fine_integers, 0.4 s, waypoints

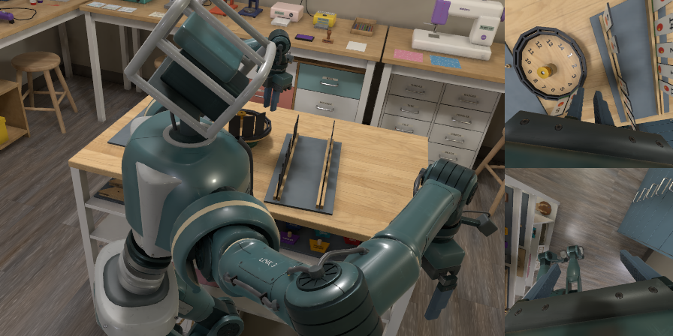R 342 -337 254, 0 0 -100, 0 -100 0, 110. L 377 488 181, -2 5 -100, 45 -89 -5, 19. Base. Camera -115 -772 835, 28 78 -55, 95 -29 7
34223,-33680,25423,31413,10,14,11000,37654,48835,18134,-30050,-7227,150,1898,0,0,0

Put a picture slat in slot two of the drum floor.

34260,-33687,25359,31418,1,5,11000,49341,42422,15951,-28186,-13734,92,1903,-16,11,0
